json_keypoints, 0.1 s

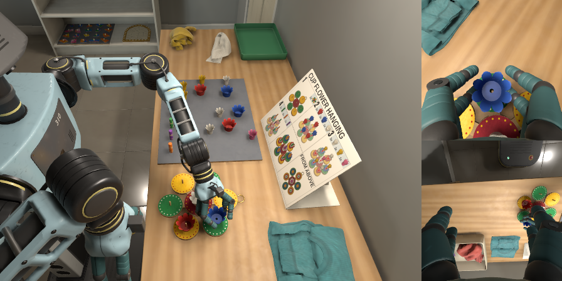R 353 -301 362, 0 0 -100, 0 100 0, 112, tips 19 -66 131, 19 66 131, -19 66 131, -19 -66 131. L 547 -106 71, 32 -55 -77, -86 -51 0, 38, tips 19 27 131, 19 -27 131, -19 -27 131, -19 27 132. Base. Camera 491 -485 881, 4 65 -76, 100 -2 3
{"right": {"points": [352.8, -301.2, 482.4, 352.5, -366.9, 362.4, 352.5, -235.2, 362.5], "thumb": [18.6, -65.9, 131.1], "index": [18.6, 65.7, 131.2], "middle": [-18.6, 65.7, 131.2], "ring": [-18.6, -65.7, 131.2]}, "left": {"points": [508.4, -39.7, 163.1, 522.2, -120.5, 70.8, 572.0, -91.1, 70.6], "thumb": [18.6, 27.3, 131.3], "index": [18.6, -26.8, 131.0], "middle": [-18.6, -27.0, 131.2], "ring": [-18.6, 27.5, 131.7]}, "base": [0.0, 0.0, 0.000]}

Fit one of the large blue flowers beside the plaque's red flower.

{"right": {"points": [352.8, -300.8, 482.5, 352.5, -366.7, 362.5, 352.5, -235.0, 362.5]}, "left": {"points": [508.1, -39.5, 161.8, 521.9, -120.4, 69.6, 571.7, -91.0, 69.4], "thumb": [18.6, 27.0, 131.7], "index": [18.6, -26.7, 131.4], "middle": [-18.6, -25.9, 130.5], "ring": [-18.6, 25.4, 131.1]}, "base": [0.0, 0.2, 0.000]}
